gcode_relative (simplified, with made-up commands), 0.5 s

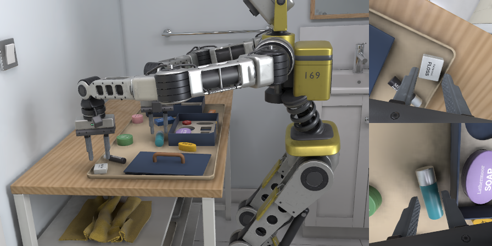R 442 64 51, 0 0 -100, -96 -27 0, 36. L 549 323 56, 0 0 -100, 95 32 0, 39. Base. Camera -18 1411 534, 25 -92 -31, -97 -25 -5

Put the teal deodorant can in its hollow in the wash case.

T1 G91 G1 X0.0 Y-0.6 Z-21.5
